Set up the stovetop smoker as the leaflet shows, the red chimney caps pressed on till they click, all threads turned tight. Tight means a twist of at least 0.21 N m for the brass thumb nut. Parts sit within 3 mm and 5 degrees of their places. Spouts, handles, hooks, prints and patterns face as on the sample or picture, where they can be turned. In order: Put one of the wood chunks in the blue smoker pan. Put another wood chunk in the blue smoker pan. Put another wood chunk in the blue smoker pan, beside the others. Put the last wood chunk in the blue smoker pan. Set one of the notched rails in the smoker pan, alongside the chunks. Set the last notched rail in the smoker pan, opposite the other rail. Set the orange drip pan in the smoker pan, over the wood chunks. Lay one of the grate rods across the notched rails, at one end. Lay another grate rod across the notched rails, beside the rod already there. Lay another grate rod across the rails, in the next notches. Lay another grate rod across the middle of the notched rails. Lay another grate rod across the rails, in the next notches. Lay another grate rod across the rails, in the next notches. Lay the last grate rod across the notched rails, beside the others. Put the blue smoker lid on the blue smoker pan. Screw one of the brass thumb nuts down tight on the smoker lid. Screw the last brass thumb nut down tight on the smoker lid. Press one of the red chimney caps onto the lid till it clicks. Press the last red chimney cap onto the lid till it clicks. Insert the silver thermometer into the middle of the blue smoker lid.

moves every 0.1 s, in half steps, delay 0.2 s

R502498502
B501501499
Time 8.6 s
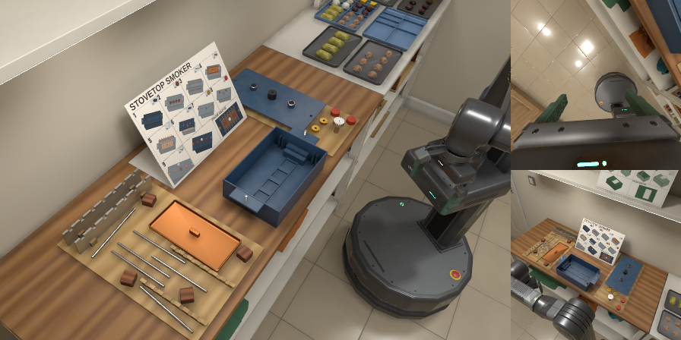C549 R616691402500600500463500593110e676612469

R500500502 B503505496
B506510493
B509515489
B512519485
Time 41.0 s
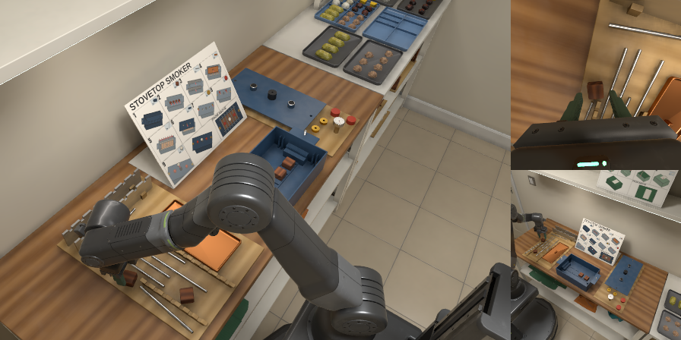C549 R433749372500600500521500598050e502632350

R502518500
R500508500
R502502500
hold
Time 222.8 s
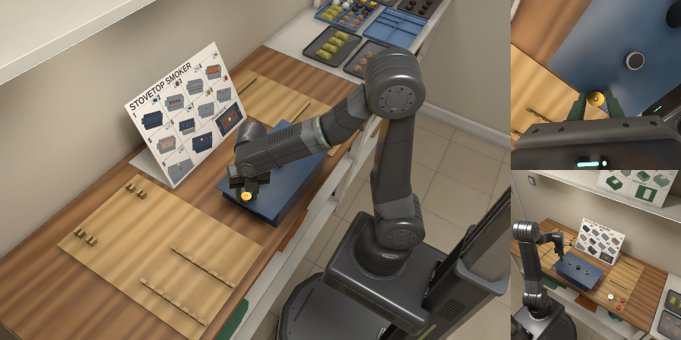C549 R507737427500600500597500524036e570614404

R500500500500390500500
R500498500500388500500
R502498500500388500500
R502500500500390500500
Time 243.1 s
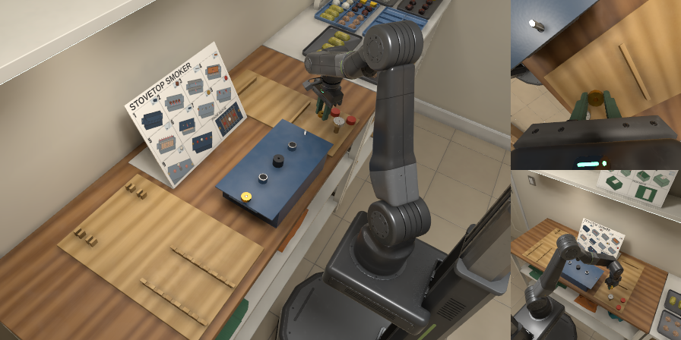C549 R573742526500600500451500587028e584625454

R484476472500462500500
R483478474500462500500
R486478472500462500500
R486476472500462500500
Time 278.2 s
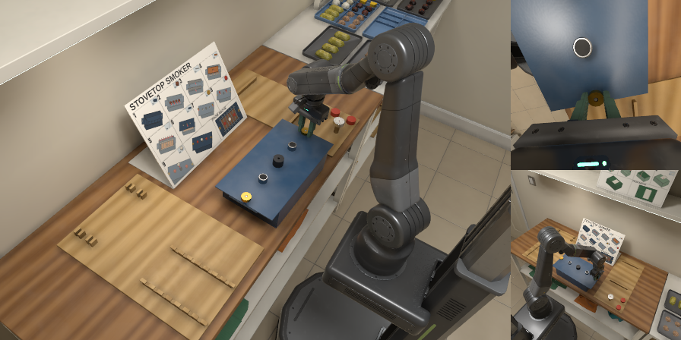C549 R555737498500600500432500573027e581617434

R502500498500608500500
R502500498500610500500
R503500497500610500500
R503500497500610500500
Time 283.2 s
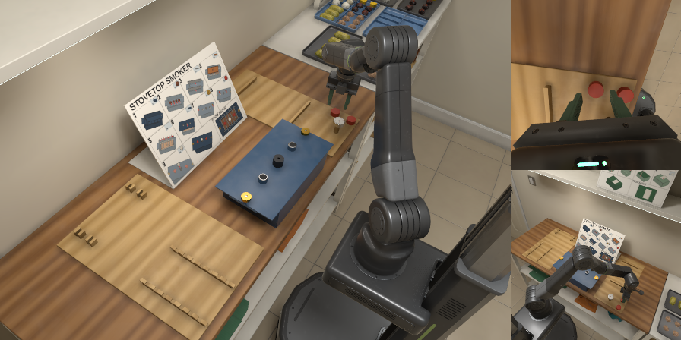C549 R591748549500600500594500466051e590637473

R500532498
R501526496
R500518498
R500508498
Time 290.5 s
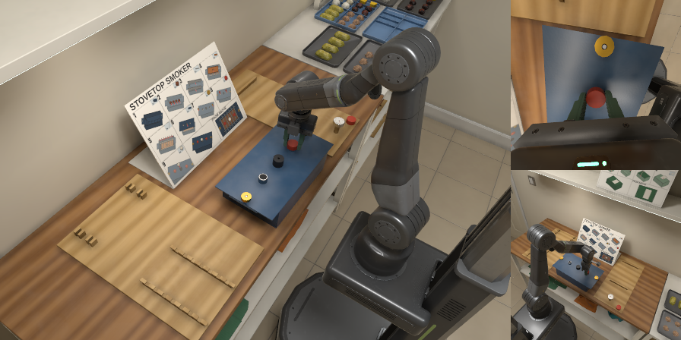C549 R543736481500600500594500466034e580614424

hold
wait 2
R502514498
R502508498
R502502498
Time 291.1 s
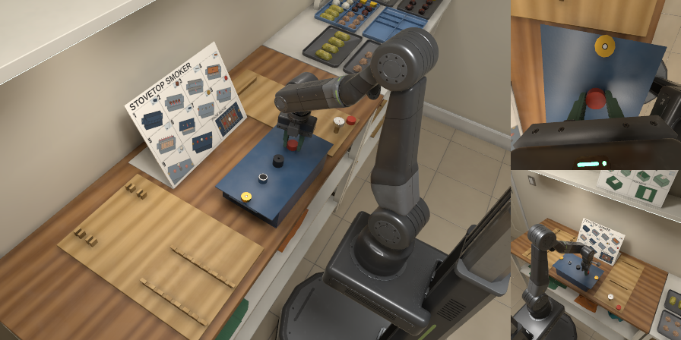C549 R543737481500600500594500466034e579614425

R502496498
hold
R502494498
hold
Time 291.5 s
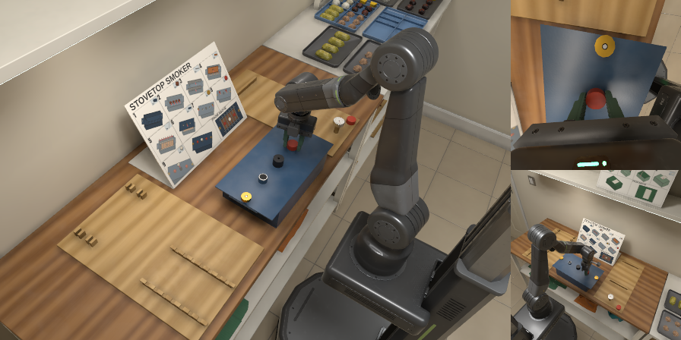C549 R543737481500600500594500466034e580614424

hold
R502494498500500500511
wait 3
R500492498
R500478498
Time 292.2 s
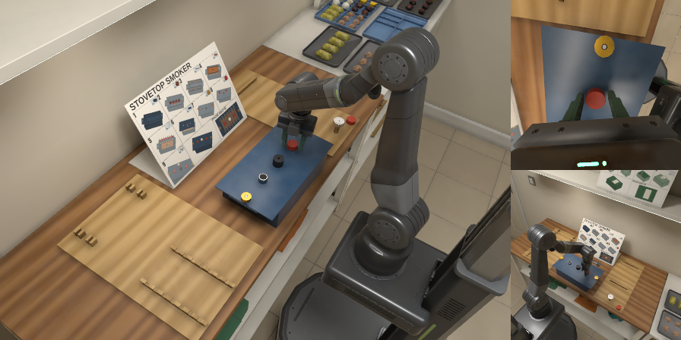C549 R544736481500600500594500466045e580614424

R510464508500500500506
R529460525
R547472545
R565492559
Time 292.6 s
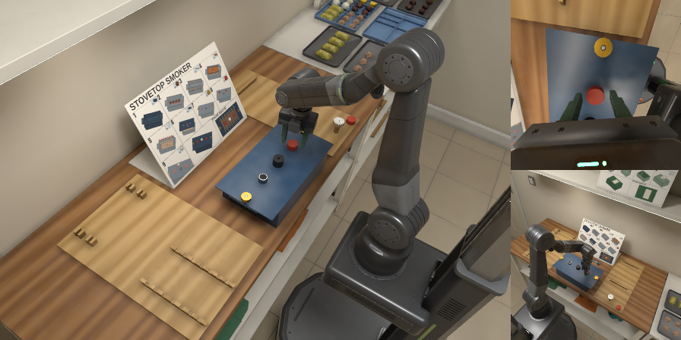C549 R544733481500600500594500466051e583613422

R573508569
R575516570
R575518570
R575518570
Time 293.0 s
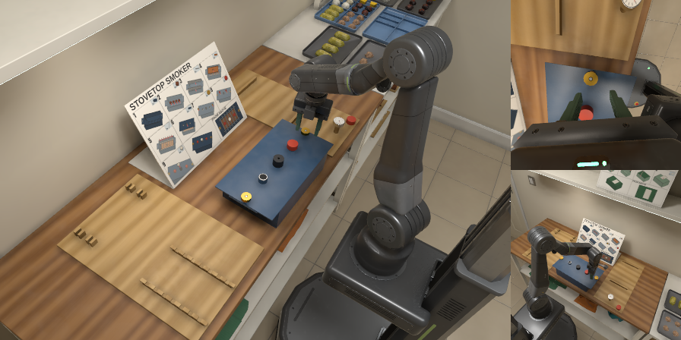C549 R557729493500600500594500466051e586613427

R575516570
R573516569
R573516569
R573518567
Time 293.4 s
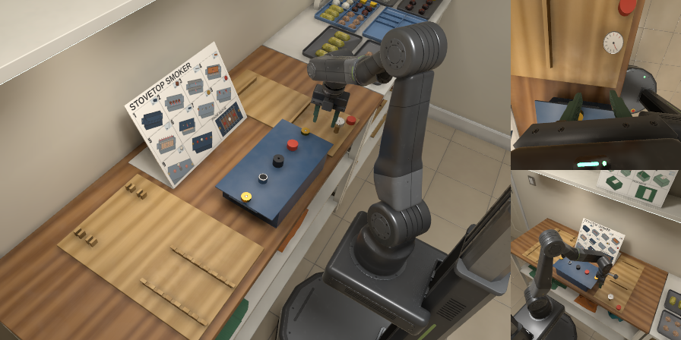C549 R573733509500600500594500466051e588617438

R573518567
R573516567
R571518567
R566522562
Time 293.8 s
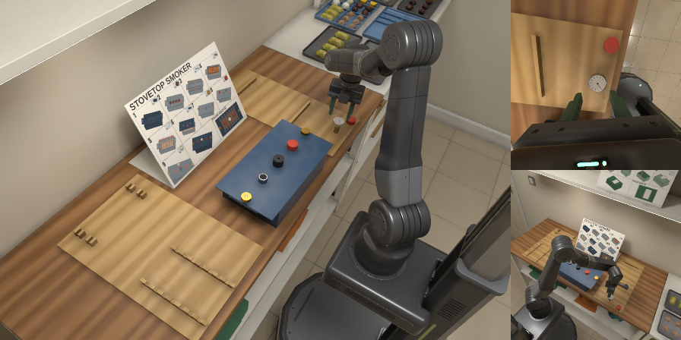C549 R589737524500600500594500466051e592622451

R553528548
R534534530
R515532514
R505524503
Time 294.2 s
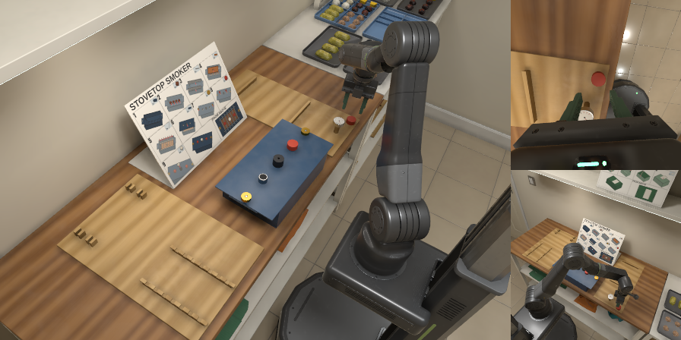C549 R603742537500600500594500466051e597629463

R500516498
hold
hold
hold
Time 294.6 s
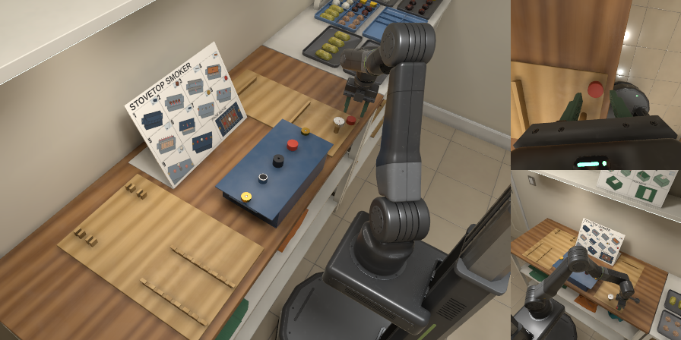C549 R605748539500600500594500466051e598632467

hold
hold
R498498498
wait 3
R500512498
R500526498
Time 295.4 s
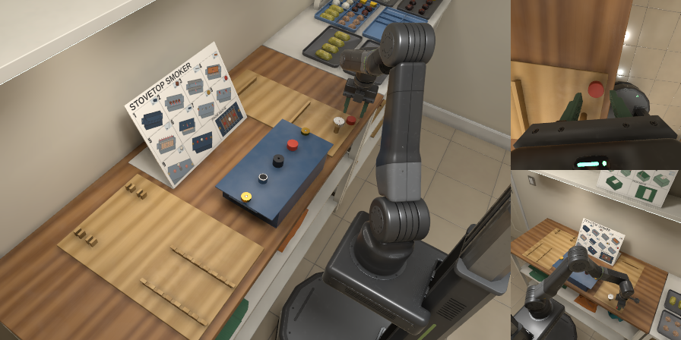C549 R605748539500600500594500466051e597632467

R501534496
R499532496
R498526498
R500520498
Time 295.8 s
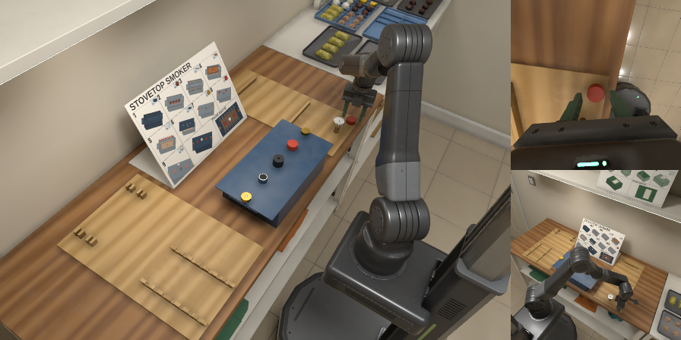C549 R605753539500600500594500466051e597634469

hold
R500502498
hold
R500498498500500500460
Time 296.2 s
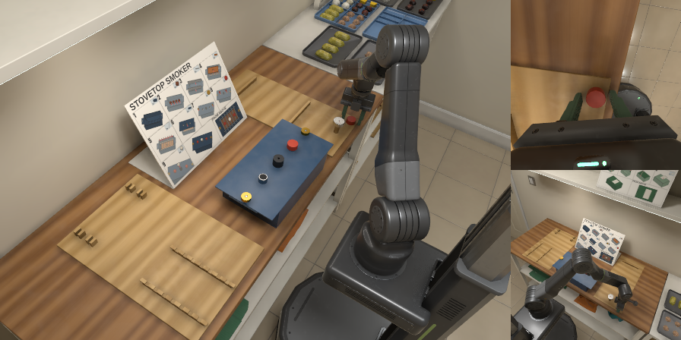C549 R605758539500600500594500466051e597636472

R500498498500500500460
R500498498500500500460
hold
hold
R500498498500500500465
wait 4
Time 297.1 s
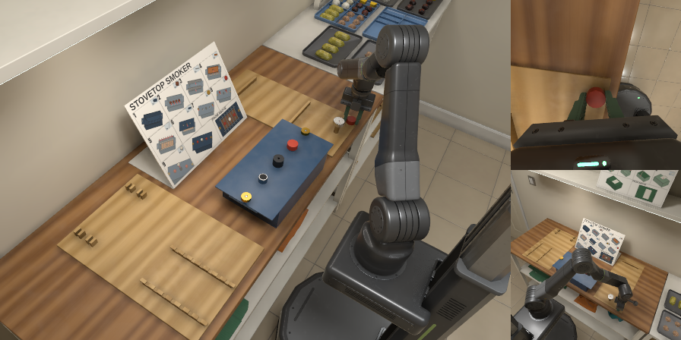C549 R605758539500600500594500466034e597636472

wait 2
R498480498
R497458495
R492434488500498500500
R484420478
R466420460500498500500
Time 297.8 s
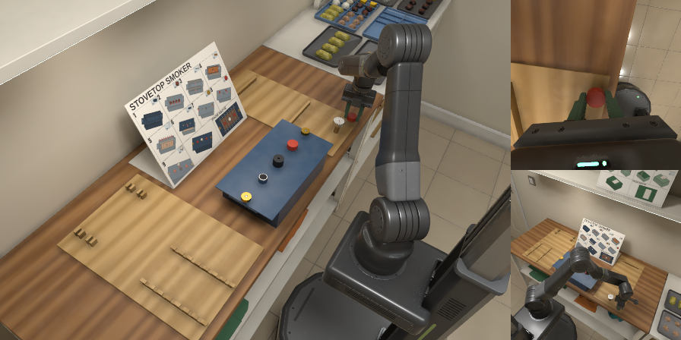C549 R605752539500600500594500466034e597634470

R448430439500498500500
R434450426500498500500
R428468419500498500500
R426480416498496500500
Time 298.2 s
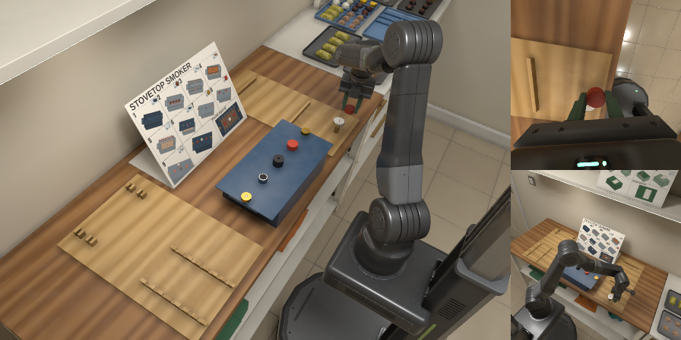C549 R596736529500600500595500467034e595624456

R426482416
R424480416500498502500
R424480416500498502500
R427480414500498502500
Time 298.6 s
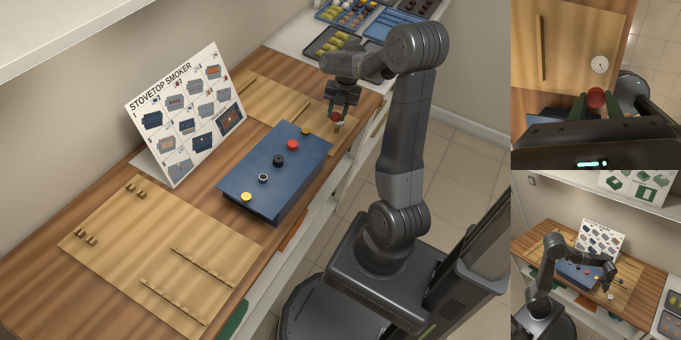C549 R580732511501600500595499469034e591617441

R426482416500498502500
R424482416500496500500
R424482416
R424480416498498502500
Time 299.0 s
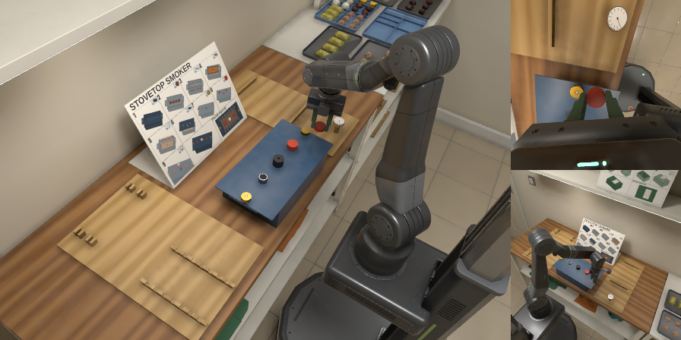C549 R564728493500600501596500471034e589613426

R424480416498498502500
R424482416
R424482416500496502500
R424482416
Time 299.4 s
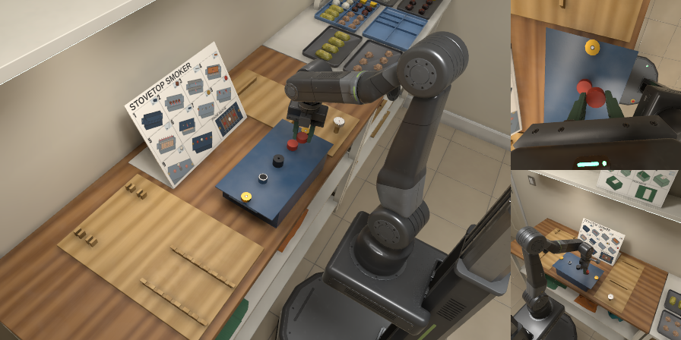C549 R549724478500600500596500473034e590610415

R424482418
R425484420498498500500
R431488423
R442500438498498502500
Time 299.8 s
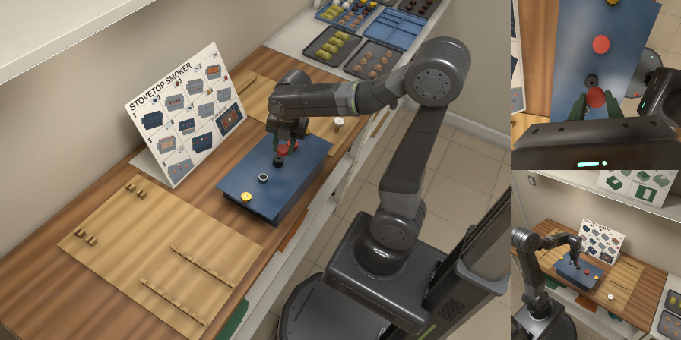C549 R531720458500600501597500475034e590610409

R456512456500498502500
R478520477
R493522492
R500514500
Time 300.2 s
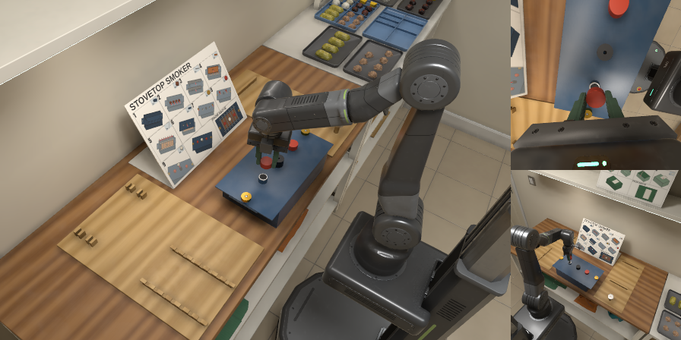C549 R521720446500600500597500476034e586610407

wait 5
R502500500
hold
hold
hold
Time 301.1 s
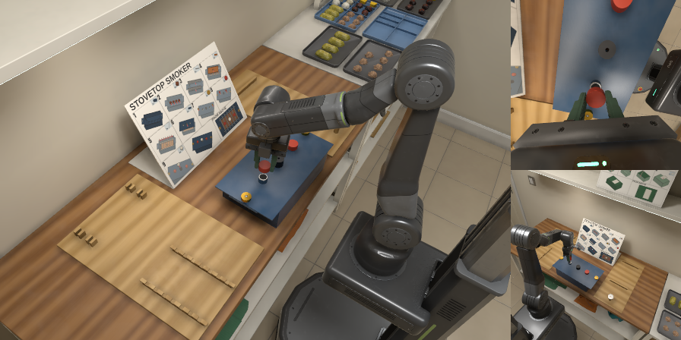C549 R520724445500600500597500476034e584611407

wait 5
R502514500
R500530500
R500536500
R500534500
R502530500
